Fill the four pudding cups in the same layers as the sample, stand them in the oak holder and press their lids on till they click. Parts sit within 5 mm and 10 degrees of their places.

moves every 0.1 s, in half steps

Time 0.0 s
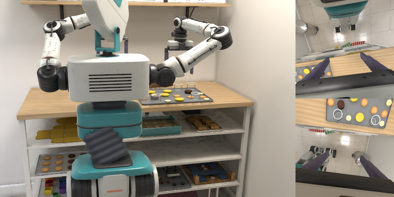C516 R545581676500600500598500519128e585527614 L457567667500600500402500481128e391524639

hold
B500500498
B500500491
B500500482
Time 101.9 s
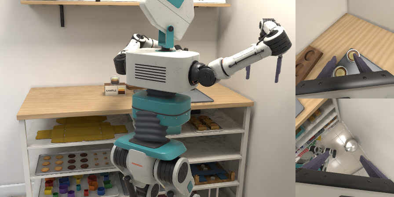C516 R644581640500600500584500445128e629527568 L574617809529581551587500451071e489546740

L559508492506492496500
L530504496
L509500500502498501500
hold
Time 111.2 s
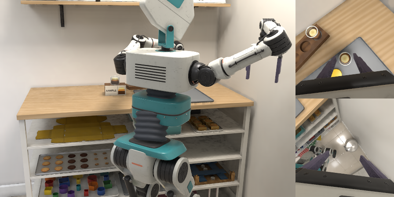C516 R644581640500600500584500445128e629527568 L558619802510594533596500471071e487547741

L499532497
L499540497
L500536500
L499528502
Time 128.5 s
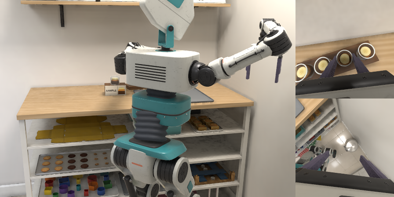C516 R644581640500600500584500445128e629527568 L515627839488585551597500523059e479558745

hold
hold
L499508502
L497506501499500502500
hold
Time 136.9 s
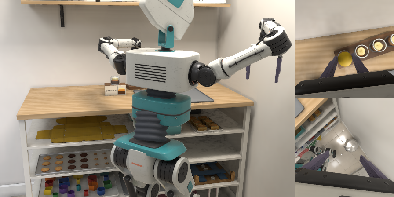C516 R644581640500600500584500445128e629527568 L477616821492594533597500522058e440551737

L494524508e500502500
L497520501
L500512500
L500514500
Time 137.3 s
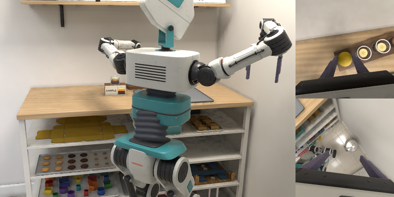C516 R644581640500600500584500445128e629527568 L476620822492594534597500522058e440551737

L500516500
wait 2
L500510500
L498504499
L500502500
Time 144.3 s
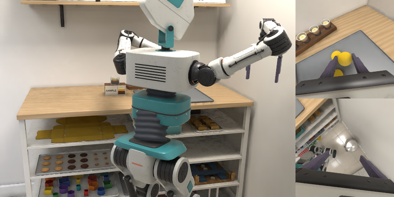C516 R644581640500600500584500445128e629527568 L548618779512579560598500481058e469540741

L481490604500506500500
L481492604
L481492604503504499500
L481492604503506499500
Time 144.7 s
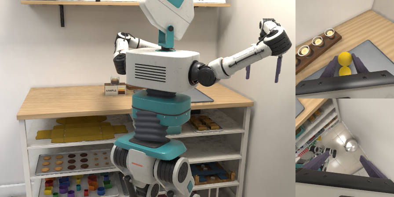C516 R644581640500600500584500445128e629527568 L544616802514579560597500478058e464544742

L481494604
L483496604501504498500e517516506
L485498601501506498500
L488498585
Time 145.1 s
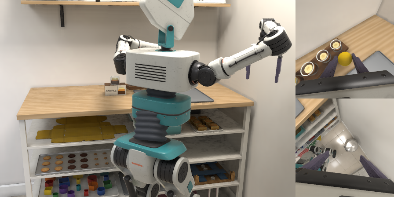C516 R645581640500600500584500445128e629527568 L539615825516579559597500474058e468549743

L491498564502504501500
L496498533
hold
L503500499
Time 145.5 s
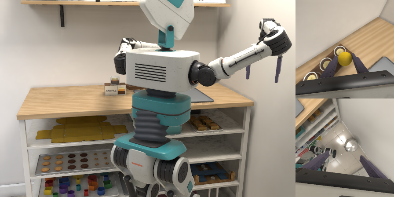C516 R644581640500600500584500445128e629527568 L538615834517579559596500472058e471552744

hold
L501500503
L495500524
L492502547500502500500
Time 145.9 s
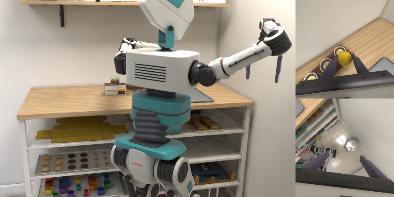C516 R644581640500600500584500445128e629527568 L538614836517579559596500472058e473553744

L492504556
L492506551503502499500
L494514532
L496522514
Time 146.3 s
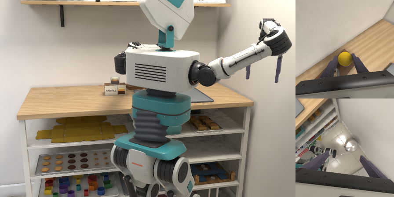C516 R645581640500600500584500445128e629527568 L536617846518579559596500471058e482559744

L500520504
L500514500500500500500
L500512500
L500514500
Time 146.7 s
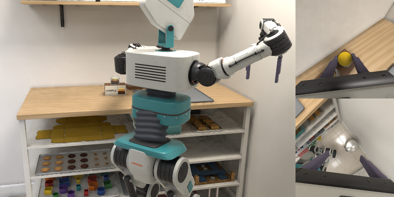C516 R644581640500600500584500445128e629527568 L536619847518578560596500471058e482560744

hold
hold
L500506500
L501502498
L501500498
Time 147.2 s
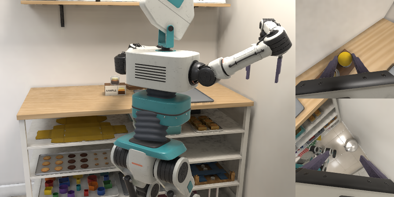C516 R644581640500600500584500445128e629527568 L536619847518578559596501471058e482560744

hold
hold
hold
L500500500498500499514
L500500500498500499513
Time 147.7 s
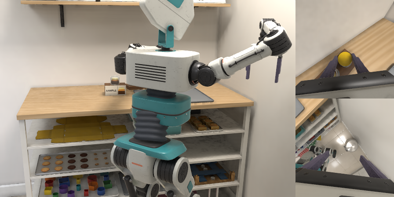C516 R644581640500600500584500445128e629527568 L536619847518579559596500471058e482560744

hold
hold
hold
hold
L499494497
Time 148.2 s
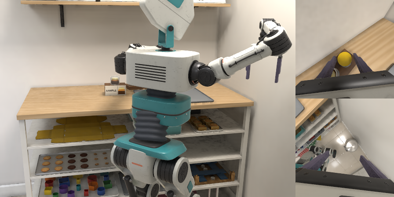C516 R644581640500600500584500445128e629527568 L536619847518579559596500471071e483560744

L501480489
L502476472497500501500
L504486447492500503500
L504496425488500503500
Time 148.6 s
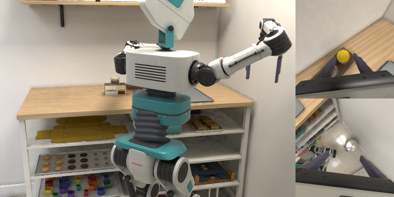C516 R644581640500600500584500445128e629527568 L536615840517580557596500471071e476555745

L504504405485500504500
L505508392482500505500
L506512391482500505500e468468492
L506516391482500505500e475474493
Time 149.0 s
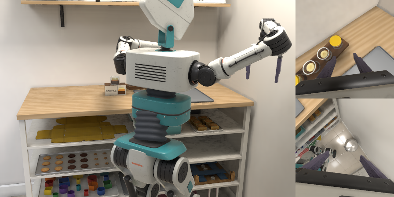C516 R644581640500600500584500445128e629527568 L537616818515587548596500471071e466548743

L506520391482500505500
L506526395482500505500
L507534402482500505500
L506538419485500504500
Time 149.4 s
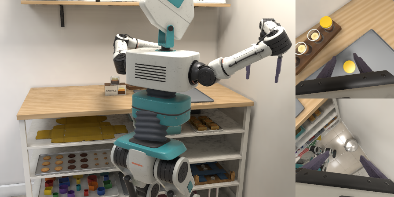C516 R644581640500600500584500445128e629527568 L538622796511592538596500471071e462546742

L503538446489500504500
L500530471
L501516487
L502504496498500499500
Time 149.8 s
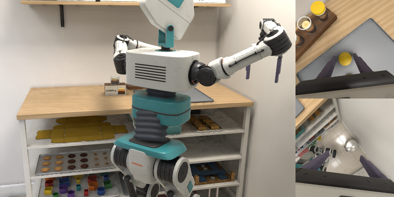C516 R644581640500600500584500445128e629527568 L539628788510594534596500471071e462547743

hold
hold
L500510500
L500520500
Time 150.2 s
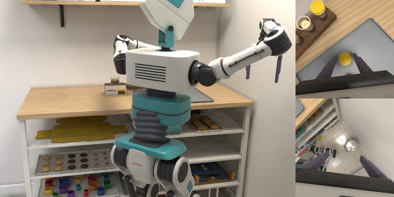C516 R644581640500600500584500445128e629527568 L539629788510594533596500471071e462548743

L500522500
L500516500500502500500
L500510500
L500506500
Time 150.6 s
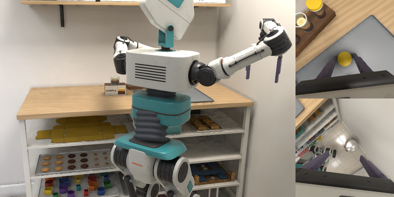C516 R644581640500600500584500445128e629527568 L539632788510594533595500470071e463549743

L500504500
hold
hold
L500500500500500500480
hold
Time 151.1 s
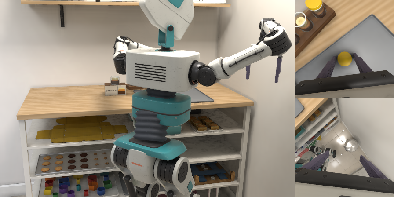C516 R644581640500600500584500445128e629527568 L539633788510594533595500470071e463550743

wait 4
L500500500500500500492
hold
hold
L497480503
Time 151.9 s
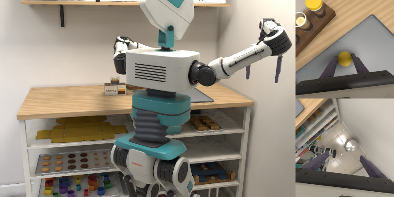C516 R644581640500600500584500445128e629527568 L539633788510594533595500470058e463550743

L491462509
L477454520e484480493
L464456536
L448460551
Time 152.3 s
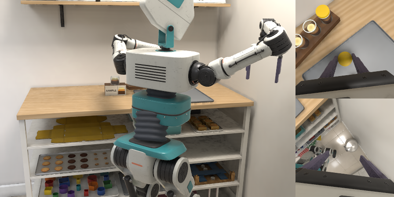C516 R644581640500600500584500445128e629527568 L534624792510594533595500470058e459546742

L439466562
L434472569
L431478570
L431484570
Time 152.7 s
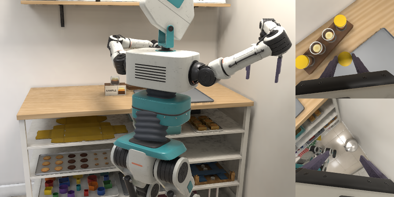C516 R644581640500600500584500445128e629527568 L520617807510594532595500470058e452548741

L432488568
L443494557
L458496544
L478498525
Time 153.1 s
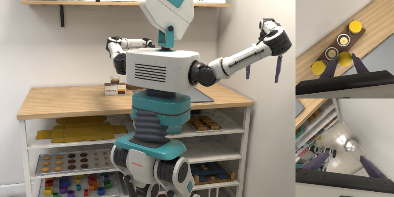C516 R644581640500600500584500445128e629527568 L507616820510594532595500470058e451550741

hold
L500500500
hold
L497500503e501492498
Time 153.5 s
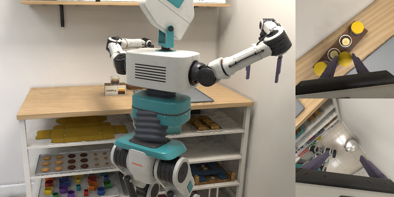C516 R644581640500600500584500445128e629527568 L507616820510594533595500470058e451550741

L481500518
L465498534
L458502540
L461508537
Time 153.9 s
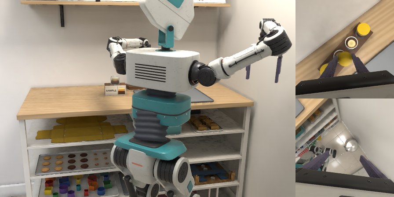C516 R644581640500600500584500445128e629527568 L500616827510594532595500470058e452551742

L475516526
L490522513
L498518504
L500514500
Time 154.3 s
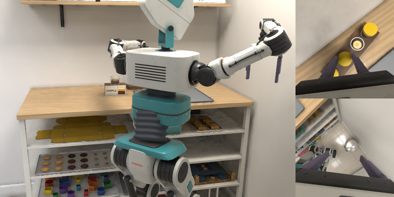C516 R644581640500600500584500445128e629527568 L497619830510594533595500470058e453553742

L501512498
L500514500
hold
hold
L501508498
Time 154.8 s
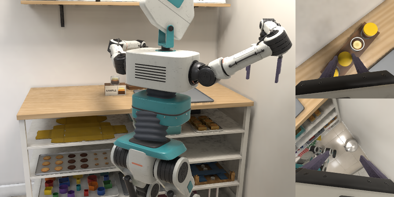C516 R644581640500600500584500445128e629527568 L497619830510594533595500470058e453554742

L501502498
hold
L500500500
hold
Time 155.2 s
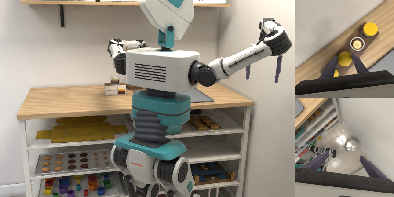C516 R644581640500600500584500445128e629527568 L497619830510594533595500470058e453553742

hold
L501500498500500500514
L501500498500500500513
hold
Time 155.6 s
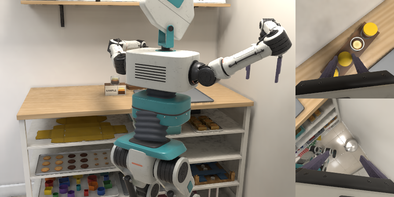C516 R644581640500600500584500445128e629527568 L497619830510594533595500470058e453553742

hold
hold
hold
L501492498
L503478493
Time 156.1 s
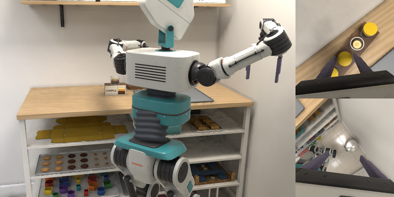C516 R644581640500600500584500445128e629527568 L497619830510594533595500470071e453553742

L512472479503500499500
L523478460
L532488440503500499500
L542496422505500498500
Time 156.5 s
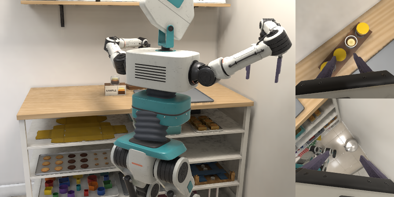C516 R644581640500600500584500445128e629527568 L501614821511593535595500470071e447550740

L548502414505500498500
L549504412505500498500e474488486
L549508412503500497500e483490490
L550508411503500497500e492492494
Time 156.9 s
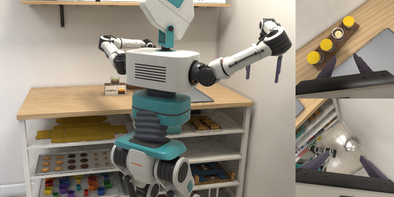C516 R644581640500600500584500445128e629527568 L512615802512591540596500470071e440548736

L549510412505500498500e501492498
L549514412505500498500e508492502
L549518412503500497500e517494506
L548520414503500499500e529490509
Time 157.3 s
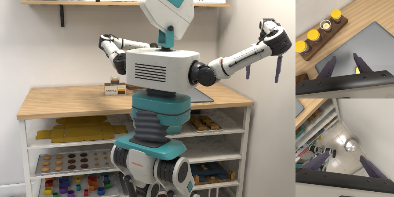C516 R644581640500600500584500445128e629527568 L523617783514589544596500471071e441546737

L546524418504500500500
L544530423505500498500
L535536437
L523536460501500498500
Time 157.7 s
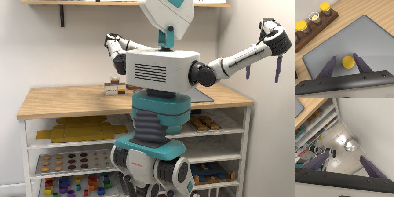C516 R644581640500600500584500445128e629527568 L532624766514587547596500471071e450545739

L512528479
L504514491
hold
hold
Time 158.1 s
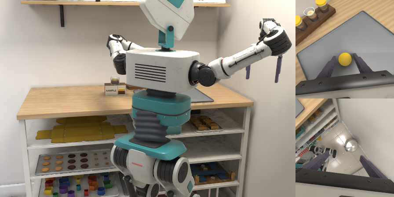C516 R644581640500600500584500445128e629527568 L533628763515587548596500471071e452546741

hold
L499510502
L500518500
L500520500
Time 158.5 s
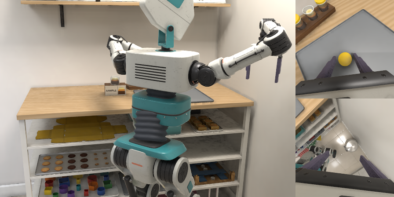C516 R644581640500600500584500445128e629527568 L533630763515587547596500471071e453547741

L500516500e508500502
L500510500
L500506500
hold
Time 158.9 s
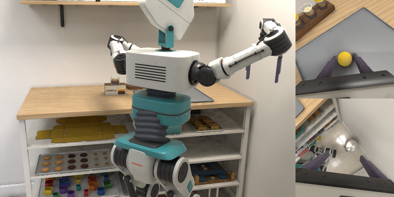C516 R644581640500600500584500445128e629527568 L533632763515587548596500471071e454548741

hold
L500500500500500500480
hold
hold
hold
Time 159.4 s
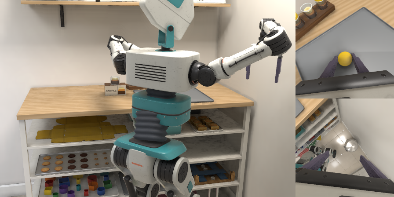C516 R644581640500600500584500445128e629527568 L533632763515587548596500471058e453548741

hold
hold
L500500500500500500493
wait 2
L499480506
L496462518
L491456540
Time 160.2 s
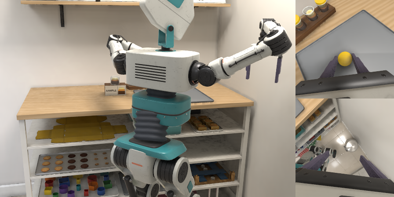C516 R644581640500600500584500445128e629527568 L533628765515587547596500471058e452546740

L484458563
L479462585
L477468597e481500494
L477474604e491498496
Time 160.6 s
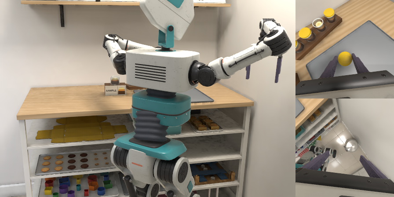C516 R644581640500600500584500445128e629527568 L529620782515587547596500471058e446546739

L476480606
L473484607
L473486607
L475488607
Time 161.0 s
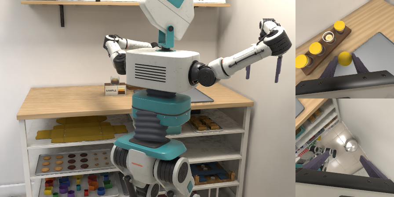C516 R644581640500600500584500445128e629527568 L523616806515587547596500471058e448547739

L477492604
L480496588504500500500
L485496566
L492498536
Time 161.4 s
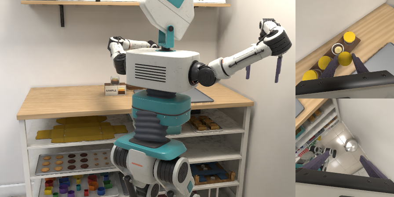C516 R644581640500600500584500445128e629527568 L519615825515587548596500471058e454550742

hold
hold
hold
L494500523
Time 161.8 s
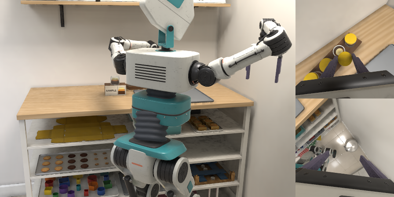C516 R644581640500600500584500445128e629527568 L519615827515586548596500471058e455550742

L489500548
L489504552
L489508548500500500500
L492516532
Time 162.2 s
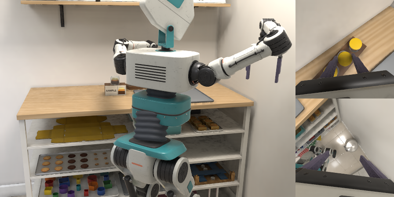C516 R644581640500600500584500445128e629527568 L516616837515587547596500471058e463554744

L497522512
L499518502
L500512500
L500512500
